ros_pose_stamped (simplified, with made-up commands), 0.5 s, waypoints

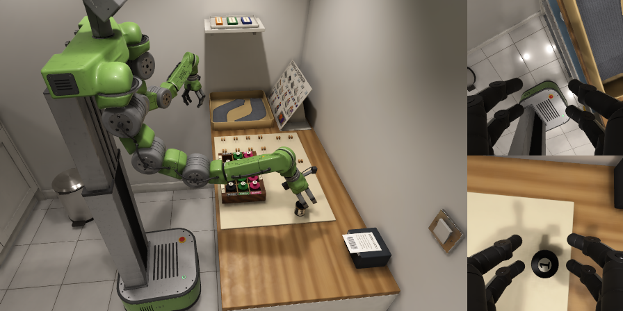R 705 -263 107, 50 3 -87, 5 -100 0, 53, tips 18 -35 147, 18 34 147, -18 35 147, -18 -35 147. L 310 523 138, 0 -1 -100, 85 -52 0, 54, tips 18 35 147, 18 -35 146, -18 -35 146, -18 35 147. Base. Camera 277 -1020 992, 13 76 -63, 99 -17 0
right_pose: {position: {x: 0.7045, y: -0.2635, z: 0.1073}, orientation: {x: -0.966, y: -0.026, z: -0.259, w: 0.007}}
right_gripper: {position: 0.0534}
right_thumb: {thumb_x: 0.0184, thumb_y: -0.0349, thumb_z: 0.1467}
right_index: {index_x: 0.0184, index_y: 0.0345, index_z: 0.1467}
right_middle: {middle_x: -0.0184, middle_y: 0.0350, middle_z: 0.1467}
right_ring: {ring_x: -0.0184, ring_y: -0.0349, ring_z: 0.1467}
left_pose: {position: {x: 0.3099, y: 0.5234, z: 0.1376}, orientation: {x: 0.872, y: 0.489, z: -0.003, w: 0.001}}
left_gripper: {position: 0.0539}
left_thumb: {thumb_x: 0.0184, thumb_y: 0.0350, thumb_z: 0.1466}
left_index: {index_x: 0.0184, index_y: -0.0349, index_z: 0.1462}
left_middle: {middle_x: -0.0184, middle_y: -0.0351, middle_z: 0.1461}
left_ring: {ring_x: -0.0184, ring_y: 0.0352, ring_z: 0.1467}
base: {forward: 0.0000, left: 0.0000, turn_left: 0.000}

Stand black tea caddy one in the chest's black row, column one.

right_pose: {position: {x: 0.7045, y: -0.2619, z: 0.0959}, orientation: {x: -0.965, y: -0.026, z: -0.260, w: 0.006}}
right_gripper: {position: 0.0465}
right_thumb: {thumb_x: 0.0184, thumb_y: -0.0294, thumb_z: 0.1467}
right_index: {index_x: 0.0184, index_y: 0.0290, index_z: 0.1467}
right_middle: {middle_x: -0.0184, middle_y: 0.0295, middle_z: 0.1467}
right_ring: {ring_x: -0.0184, ring_y: -0.0289, ring_z: 0.1467}
left_pose: {position: {x: 0.3093, y: 0.5238, z: 0.1376}, orientation: {x: 0.872, y: 0.489, z: -0.002, w: 0.002}}
left_gripper: {position: 0.0541}
left_thumb: {thumb_x: 0.0184, thumb_y: 0.0343, thumb_z: 0.1466}
left_index: {index_x: 0.0184, index_y: -0.0351, index_z: 0.1462}
left_middle: {middle_x: -0.0184, middle_y: -0.0353, middle_z: 0.1462}
left_ring: {ring_x: -0.0184, ring_y: 0.0348, ring_z: 0.1461}
base: {forward: 0.0001, left: -0.0001, turn_left: 0.001}
